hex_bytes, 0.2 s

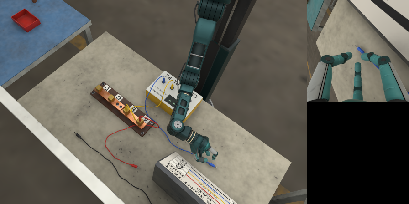R 311 1151 303, 53 78 -33, -72 62 31, 25, tips 0 -25 152, 16 9 152, -16 9 152. Base. Camera 1228, 3 89 46, 100 -4 0

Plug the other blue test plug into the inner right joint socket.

8148AD8478597DE8A7D62800800800800800800800800800800800800
